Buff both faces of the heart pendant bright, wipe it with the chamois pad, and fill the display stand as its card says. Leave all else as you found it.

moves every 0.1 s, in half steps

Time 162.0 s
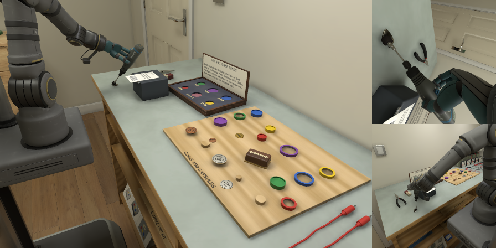C530 R441580526582552474528504596029t513518605i519560605m504560605e389508447

hold
R498500499
R497498501
R496498500
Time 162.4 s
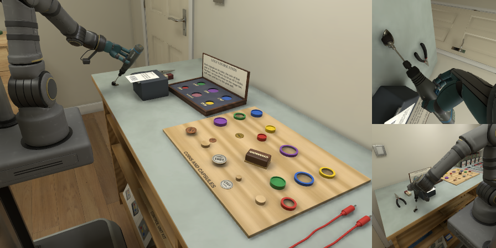C530 R441580526582552474528504596029t513518605i519560605m504560605e389508448

hold
R498498499
R498498499
hold
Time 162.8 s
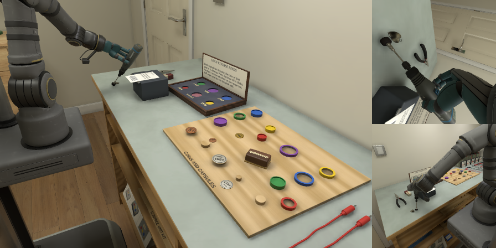C530 R440580526582552474528504596029t513518605i519560605m504560605e389508448

R500498500501500498500
hold
R503498499
R505498498t503524493i498486496
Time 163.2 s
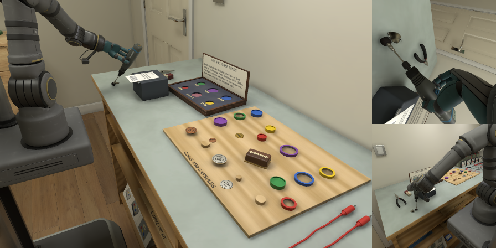C530 R440580526582551474528503596029t513518605i519560605m504560605e389508448

R506498497
R506498497
R506498497
hold
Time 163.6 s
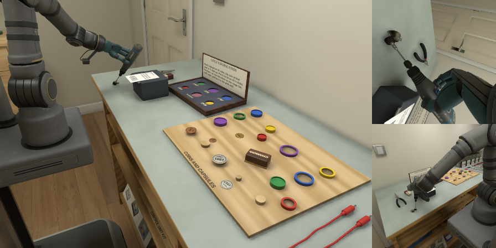C530 R440580526582551474528503596029t514517605i517560605m504560605e389508448

Rt501525492m500492497
hold
R503500499
hold
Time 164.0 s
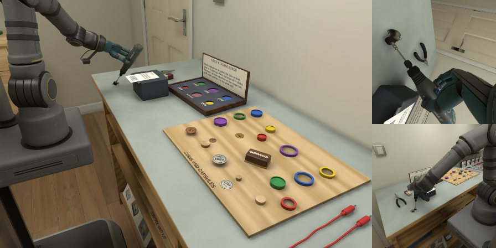C530 R441580526582551474528503596029t514518605i517560605m504560605e389508448

Rt500526492i500484496m500491497
R498498499
hold
R496498500
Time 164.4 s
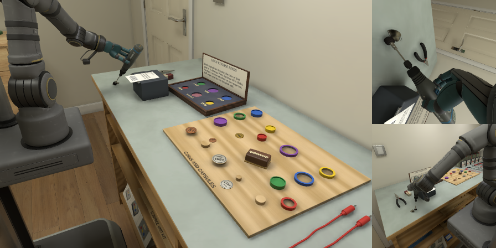C530 R441580526582551474528503596029t514518604i517560605m503560605e389508448

R497498501t500525492
R497498501
Rt500524493i500485496m501491497
hold
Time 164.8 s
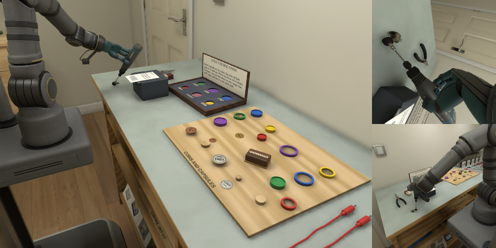C530 R440580526582551474528503596029t513518604i518560605m503561605e389508448

hold
hold
hold
R504498497
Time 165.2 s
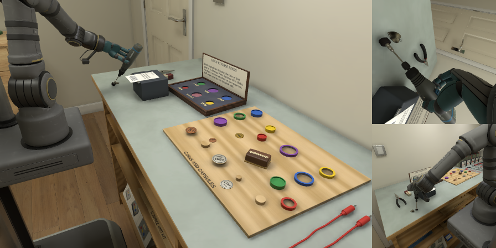C530 R440580526582551474528503596029t512518604i518560605m504561605e389508448

R505498498t502523493i499486496
R506498497
hold
R505498498t502524493
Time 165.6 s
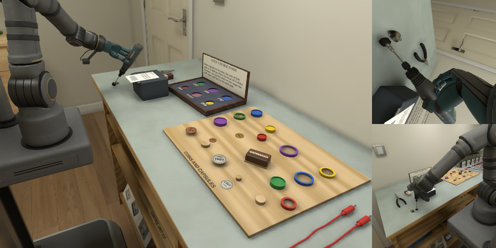C530 R440580526582551474528503596029t512518604i518560605m504561605e389508448

R505498498i499485496
hold
hold
hold
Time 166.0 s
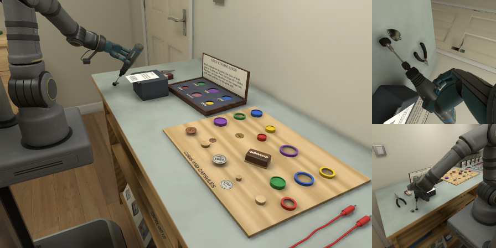C530 R441580526582551474528503596029t512518604i518560605m504561605e389508448

R498498499
hold
hold
R498498499
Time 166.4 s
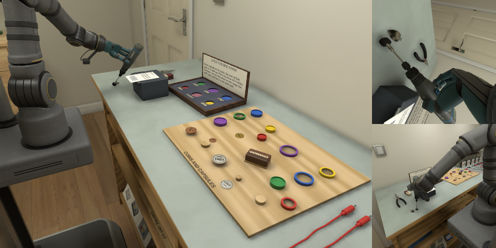C530 R441580526582551474528503596029t512518604i518560605m504561605e389508448

hold
hold
hold
Rt503524492
